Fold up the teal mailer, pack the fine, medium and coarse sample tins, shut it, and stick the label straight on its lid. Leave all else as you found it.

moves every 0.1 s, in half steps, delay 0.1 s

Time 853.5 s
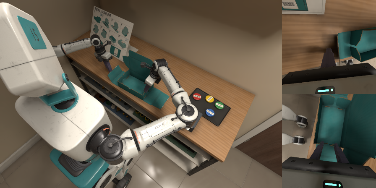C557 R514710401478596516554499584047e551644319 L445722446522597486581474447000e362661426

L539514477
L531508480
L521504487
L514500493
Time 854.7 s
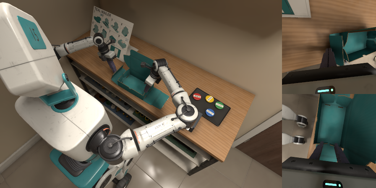C557 R514710401478596515554499584048e551644319 L456713440526595483580469448023e368660428

L531478482502500506500
L539484477502500504500
L544492473502500502500
L544502473
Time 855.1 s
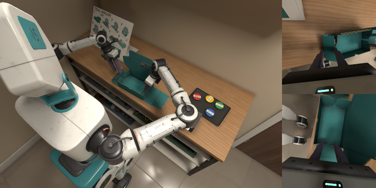C557 R513710401478596516554499584047e551644319 L463708435524596485580472447045e376658429

L540510475e532500502
L535518480e526502500
L529522484502500506500
L523528488507500514500
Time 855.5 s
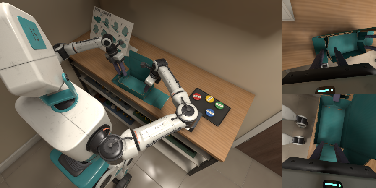C557 R513710401478596516554499584047e551644319 L471711429522596486580473447045e384659430

L516528493511500517500
L506526498513500519488
L500524502513500519500
L496524504511500517476
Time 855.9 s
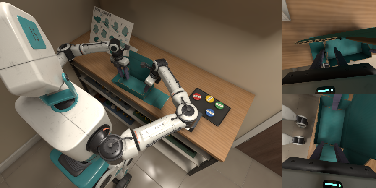C557 R513710401478596516554499584047e551644319 L473716428509599494583489445045e394658429

L492522507507500512500
L491520509505500508468
R502524494496500498500 L493514509
L494504506
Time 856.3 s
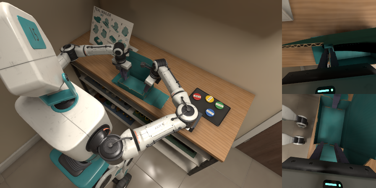C557 R513710401478596516554499584047e551644319 L472720429500600500583500445008e396658428

L494500506
L496498504
hold
L498502502
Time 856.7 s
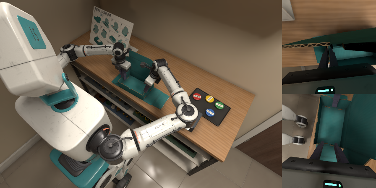C557 R513710401478596516554499584047e551644319 L471720430501600500583499445008e395658429

hold
hold
hold
L502498502500500500514
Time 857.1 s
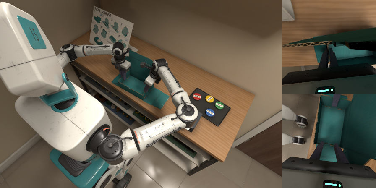C557 R513710401478596516554499584047e551644319 L470720430501600500583499445008e395658429

L502494504
L502494504
L502494502
L502466502
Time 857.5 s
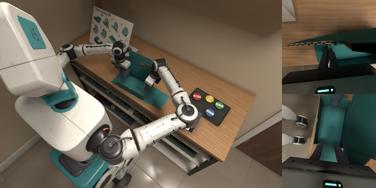C557 R513710401478596516554499584047e551644319 L470718430501600500583499445021e395657429

L500434502
L502418502e508458503
L498422504500500502508e508454503
L477440518
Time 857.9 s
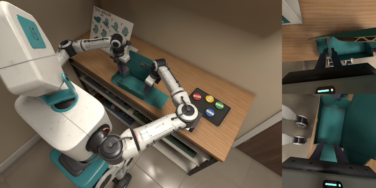C557 R513710401478596516554499584047e551644319 L470702431501600500583500445030e396649430

L454462531e454474507
L439482542e438472508
L439498542e438486504
L462504527e460500501
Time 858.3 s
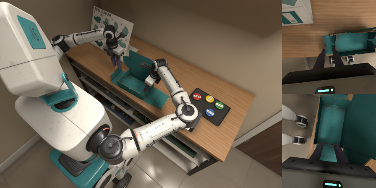C557 R513710401478596516554499584047e551644319 L458696438501600500584500445030e385644431

hold
L502502502
hold
L502506502500500500494
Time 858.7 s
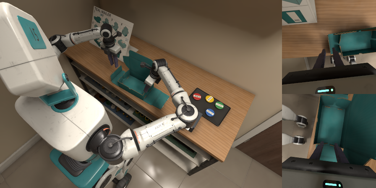C557 R513710401478596516554499584047e551644319 L456696440500600500583500445030e383644431

L500528502500500502500
L498554502
L500564500500500502500
L500564502502500502500
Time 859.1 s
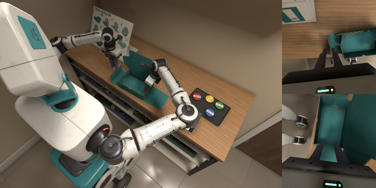C557 R513710401478596516554499584047e551644319 L456706440499600500583501445024e383649431

L500564502502500502500
L498560500502500502500
L500536500
L502512502
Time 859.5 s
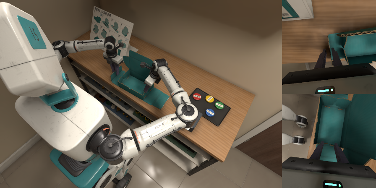C557 R513710401478596516554499584047e551644319 L456717439498600502583503445024e383654430

hold
L500502502500500500476
hold
hold
L502500500
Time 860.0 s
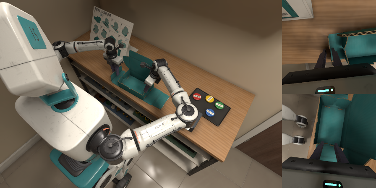C557 R513710401478596516554499584047e551644319 L456717439498600502583502445005e382654430

hold
hold
hold
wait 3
L498500504500500504500
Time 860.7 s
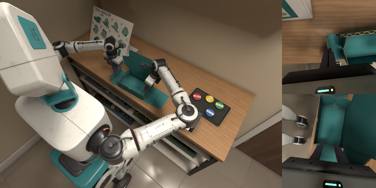C557 R513710401478596516554499584047e551644319 L456717439499600502583502445002e382654430

L500488502505500510500
L504474500509500515500e536476502
L510466495511500521500e554470498
L517464491514500523500e568466495
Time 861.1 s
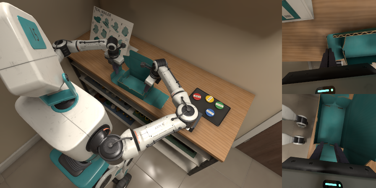C557 R514710401478596516554499584047e551644319 L457712439489599508583514445002e390650430

L525466484514500523500e574460491
L531468482511500519500e571462485
L525478484505500510500e543474489
Le514492497
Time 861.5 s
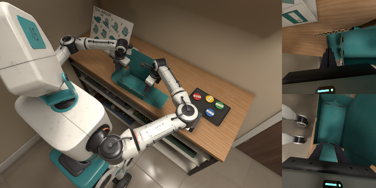C557 R514710401478596515554499584047e551644320 L461705436474595518579532448002e404642428

hold
L504502500
hold
L512496495500500502500
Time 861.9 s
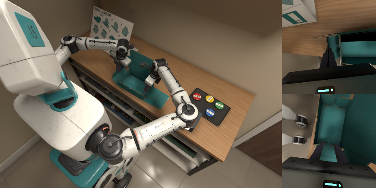C557 R514710401478596516554499584047e551643319 L461706436474595518579531448002e404642428

L525486484502500506500e537476487
L539480477503500508500e557460478
L544484473502500506500e555464476
L537490477500498504528e543476479
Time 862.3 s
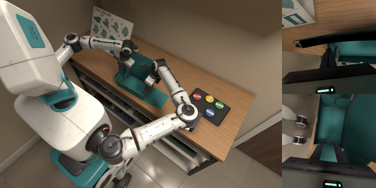C557 R513710401478596516554499584047e551643320 L468702431469593521577537449002e414636424

L521496489e519486489
hold
hold
hold
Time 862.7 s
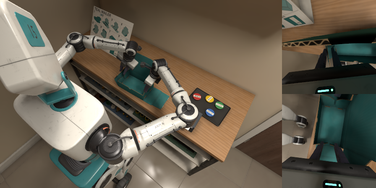C557 R513710402478596516554499584047e551643320 L471701430469593521578537449030e417634423

hold
L494504506498500498500
L481506515498500496500e469486512
L471510522495500492506e453480517
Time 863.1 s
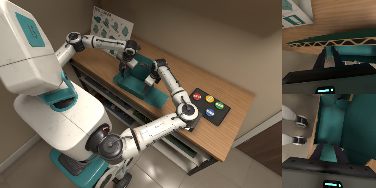C557 R513710402478596516554499584047e551643319 L468702431470593520578536449030e414633424

L469510522491500489500
L473494518487500483500
L481456515484500477500
L487442511482500473500
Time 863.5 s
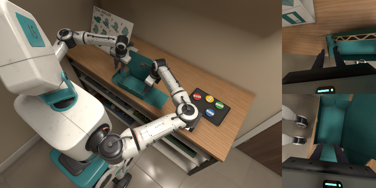C557 R513710402478596516554499584047e551643319 L462699435483598511582520446036e399631428

L487466511480500471500
L485494511480500469500
L485506513478500469500
L485508513478500469500
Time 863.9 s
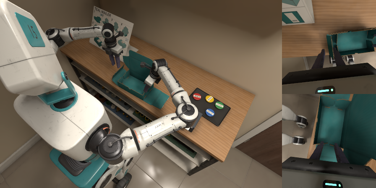C557 R513710402478596516554499584047e551643319 L459694437507600496583492445036e380635431

L485512513480500469500
L485514511480500469500e427528491
L489516509478500467500e433528489
L493520509478500467500
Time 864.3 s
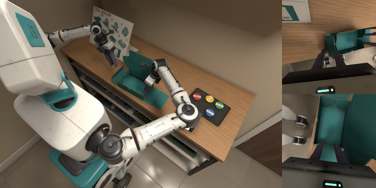C557 R513710402478596516554499584047e551643319 L456697440531593480578463449036e364642429

L494528506480500469500
L500534502480500469500
L504538498478500469500
L506532500482500475500
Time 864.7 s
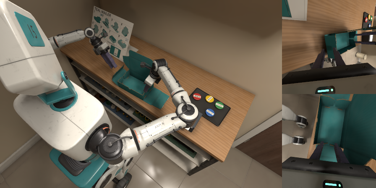C557 R513710402478596516554499584047e551643319 L455704440552578466566438457036e355650425

L504518502493500486500
hold
hold
hold
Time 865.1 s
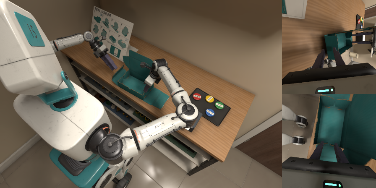C557 R513710402478596516554499584047e551643319 L455706440557574464561433459036e354652425

L510518493494500494496
L521536487489500487500
L529542482491500487500
L533534480495500492500
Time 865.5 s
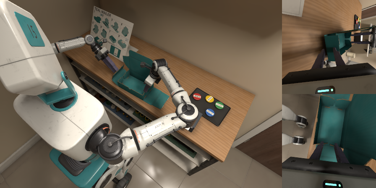C557 R513710402478596516554499584047e551643319 L459712437562567460556426463034e355657424

L533514480
L533494480500500502504
L538488473507500512500e523480512
L540490473514500523510e539466519
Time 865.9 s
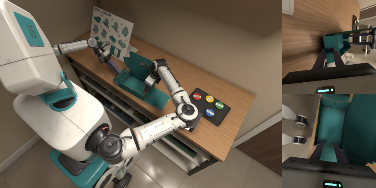C557 R514711401478596515554499584048e551643319 L465711434560570461559429461032e358656426

L540492473516500527500
L538502473518500529509
L534514476518500531500
L529526480518500531500
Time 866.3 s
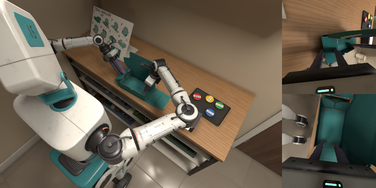C557 R514711401479596516555499584048e551643320 L471707430542586473572450453044e370648430

L519534487518500527500
R500522496 L513542491516500525500
L510546493516500523500
L510550493515500521500
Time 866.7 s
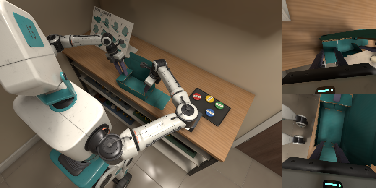C557 R514711401479596516555498584048e551643320 L472708429522596486581473447045e383642431

Re500506502 L512556493513500521500e552496498
L513562491511500519487
L515566489507500514500
L513572489505500508475
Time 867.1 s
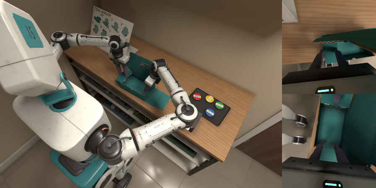C557 R514711401479596516555498584048e551643319 L472710429505600497584494446046e394637430

R504506506498500500500 L504506506498500500500
hold
L506512504502500500515
L504514498502500500500
